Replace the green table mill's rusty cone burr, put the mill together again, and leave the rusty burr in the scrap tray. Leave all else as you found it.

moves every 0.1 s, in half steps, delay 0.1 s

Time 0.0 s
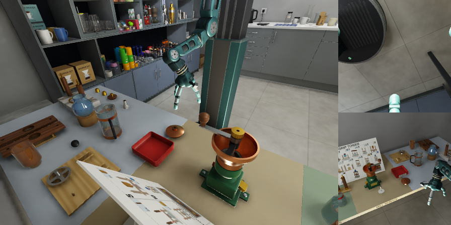C535 R519608437497600497400497504148t500416653i573542653m427542653e549525479

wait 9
R500498500
R500486500
R500472500
R500458500
R500446500500502500500
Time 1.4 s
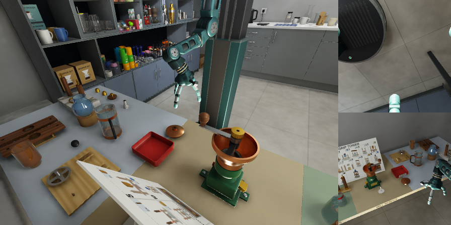C535 R518605437496600497400497504148t500416653i573542653m427542653e550526480

R495444495496508501500
R489448488493516504500t500503500i498499500m502499500
R480444478489526507500t500505500i496498500m504498500
R475440473487532507500t500507500i494496500m506496500
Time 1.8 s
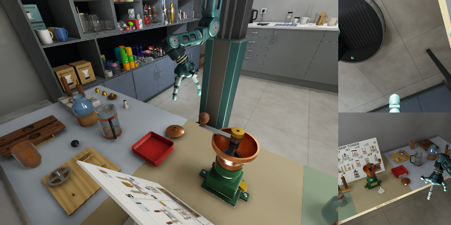C535 R517594436495600494401495510148t500416653i572542653m428542653e553526482

R470438470485534506500t500504500i496498500m504498500
R470440468485534506500t500505500i495497500m505497500
R468440467482534504500t500509500i492495500m508495500
R468440467482534504500t500509500i491495500m509495500
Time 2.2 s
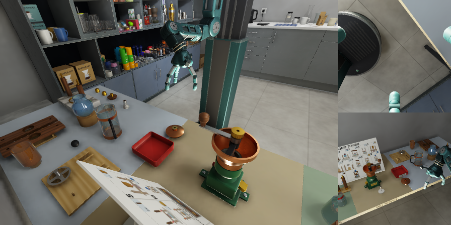C535 R511581429488598486406493535136t500424653i566538653m434538653e554526483

R465442465482534504500t500508500i491495500m509495500
R467442463482534504500t500506500i491495500m509495500
R467442463480532503500t500505500i491495500m509495500
R465444463480532501500t500506500i491495500m509495500
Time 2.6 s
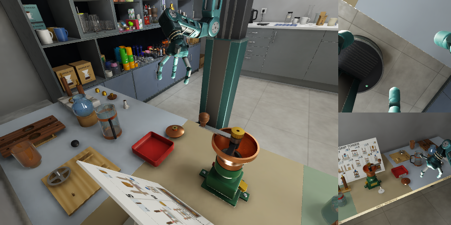C535 R504568421480595478419497558112t500434653i555532653m445532653e553526482

R463446464480532501500t500507500i491495500m509495500
R464446461480532501500t500508500i495497500m505497500
R464448461478532501500t500508500i493496500m507496500
R462448460477530499500t500508500i494497500m506497500
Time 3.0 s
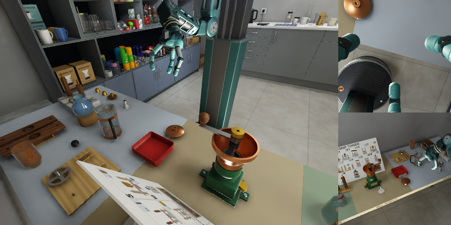C535 R496556413474591469435507576092t500442653i545526653m455526653e550526480

R462450460477530499500t500508500i490494500m510494500
R461452458477530499500t500510500i496497500m504497500
R459454456477530497500t500511500i495497500m505497500
R459458458474528496500t500504499i494497499m506497499
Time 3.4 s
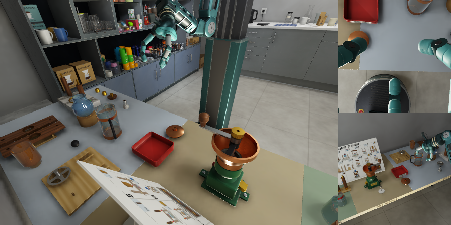C535 R487544404466586461454521586072t500453653i537521653m463521653e547525478

R462464462474528496500t500514496i479488493m521488493
R469474466476526495500t500503499i496498499m504498499
R475482473479522497500t500515497i486492496m514492496
R483488481483518498500t500496502i509505503m491505503
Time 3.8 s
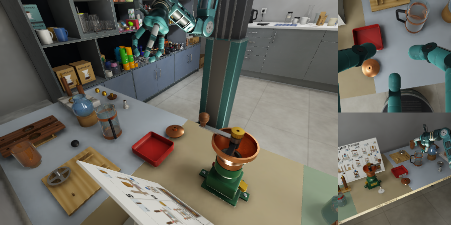C535 R479537395461580454474538589044t500465650i524514649m476514649e544524475

R491496490490510500500i508505502m492505502
hold
R500500500
R500500500500500500500
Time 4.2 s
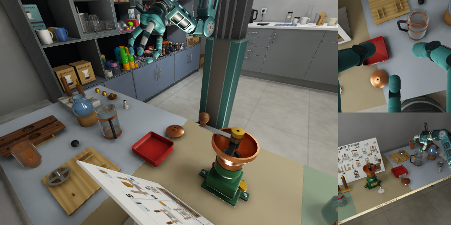C535 R477535392458576451482546587057t500462652i532518652m468518652e544525475

R500500500
B500500501
B503500507
B508500519
B515500533
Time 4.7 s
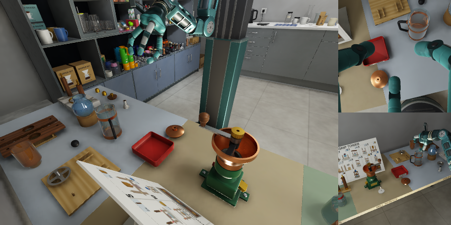C535 R477535391458576451481546587060t500461652i533519652m467519652e544525475

R499502496 B520501545
B525501556
R501502494 B529502565
B532502571
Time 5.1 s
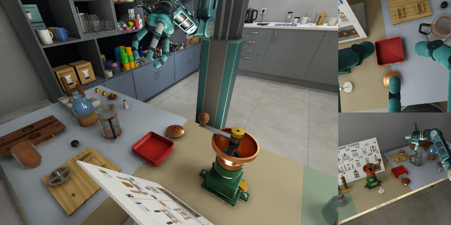C535 R486535375464576446470546584060t500461652i533519652m467519652e543525465

B533502574
B534502575
B533502575
B531502571
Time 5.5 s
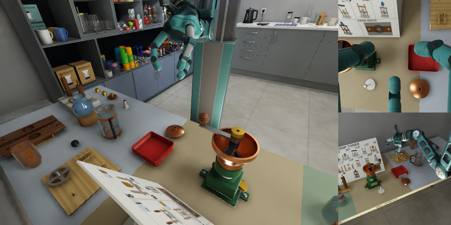C535 R507535348477576439453546575060t500461652i533519652m467519652e542525449

B528502564
B525502555
B521501544
R499500504 B515501531
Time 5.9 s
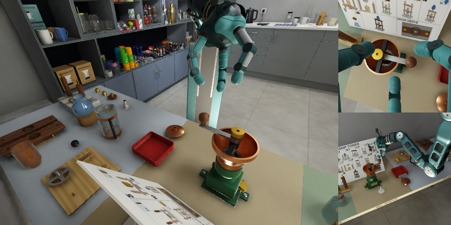C535 R530535328490576436439546564060t500461652i533519652m467519652e544525435

B508501519
hold
R498496506
hold
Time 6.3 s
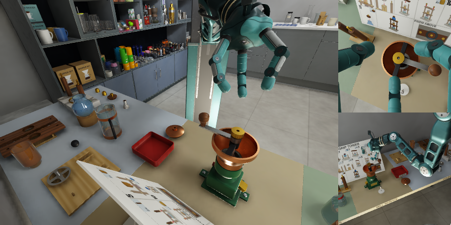C535 R538535323494576436435546560060t500461652i533519652m467519652e546525430

hold
hold
B500500500
E488498
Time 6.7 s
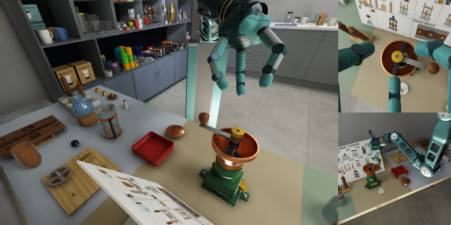C535 R538535324494576435435546560060t500461652i533519652m467519652e546525430

E461494
E430490
E409487
E408487
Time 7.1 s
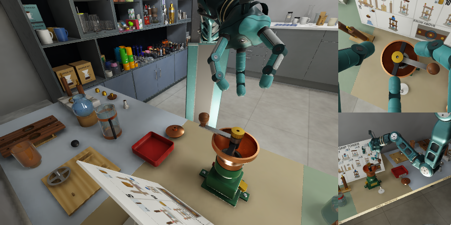C535 R538535324494576435435546560060t500461652i533519652m467519652e546525430

E429490
hold
hold
hold
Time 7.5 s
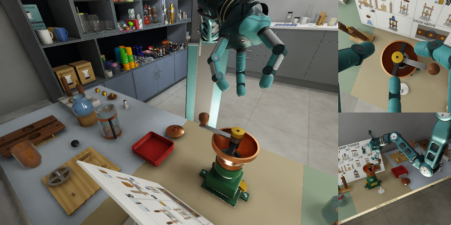C535 R538535323494576435435546560060t500461652i533519652m467519652e546525430

hold
hold
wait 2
R500504498508504495500
R500508496515510490500t500503500i498499500m502499500
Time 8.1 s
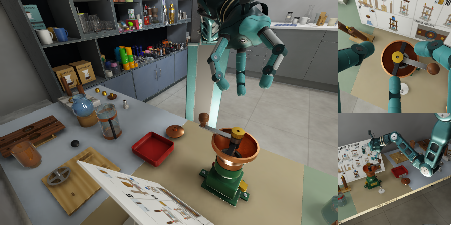C535 R538535323494576435435546560060t500461652i533519652m467519652e546525430

R501514494523514488500t500505500i496498500m504498500
R501520492527518485500t500505500i494497500m506497500
R501524488529520485500t500505500i496498500m504498500
R501528488529520487500t500505500i496498500m504498500
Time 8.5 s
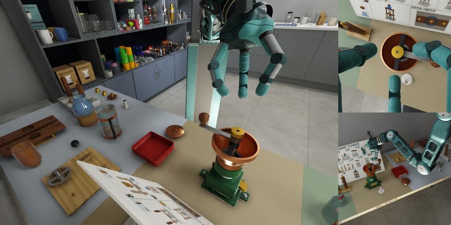C535 R538538323495586448445541573053t500466652i530517652m470517652e545523424

R501532488529520489500t500505500i496498500m504498500
R503536486529520489500t500504499i495497499m505497499
R502538484529522489500t500513495i483490493m517490493
R500538484529522491500t500502500i498499500m501499500
